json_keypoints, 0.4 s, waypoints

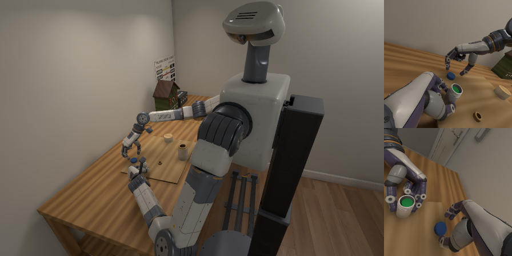R 645 54 58, -1 -1 -100, 38 92 -1, 47, tips 15 16 124, 24 77 125, 6 78 125, -10 40 66, -21 39 60. L 535 91 35, 15 -85 -50, -98 -17 1, 14, tips 15 -27 124, 15 -67 125, 7 -45 63, -10 -42 56, -22 -42 51. Base. Camera -70 616 711, 43 -75 -50, -87 -49 -1
{"right": {"points": [645.6, 54.4, 178.0, 632.0, 22.9, 58.2, 657.6, 84.4, 57.7], "thumb": [14.8, 16.0, 124.2], "index": [23.8, 77.4, 125.4], "middle": [6.2, 78.0, 124.9], "ring": [-9.5, 39.7, 66.1], "little": [-21.0, 38.7, 59.7]}, "left": {"points": [517.4, 192.9, 95.6, 518.3, 87.7, 35.5, 551.9, 93.7, 35.3], "thumb": [15.3, -27.1, 123.8], "index": [15.4, -67.0, 124.9], "middle": [6.7, -45.5, 62.6], "ring": [-10.4, -42.2, 55.9], "little": [-22.0, -41.8, 50.7]}, "base": [0.0, 0.0, 0.000]}

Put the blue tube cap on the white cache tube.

{"right": {"points": [646.8, 53.1, 141.8, 635.7, 21.7, 21.8, 658.6, 84.6, 21.9], "thumb": [14.8, 15.4, 124.2], "index": [23.6, 77.8, 125.5], "middle": [6.3, 78.3, 124.9], "little": [-20.8, 38.6, 59.8]}, "left": {"points": [516.7, 193.2, 96.0, 524.6, 89.1, 35.9, 544.3, 92.6, 35.8], "thumb": [17.3, -49.5, 116.4], "index": [18.3, -44.5, 117.4], "middle": [6.8, -44.7, 63.3], "ring": [-10.2, -42.1, 56.1], "little": [-21.6, -41.8, 50.7]}, "base": [0.0, 0.1, 0.000]}
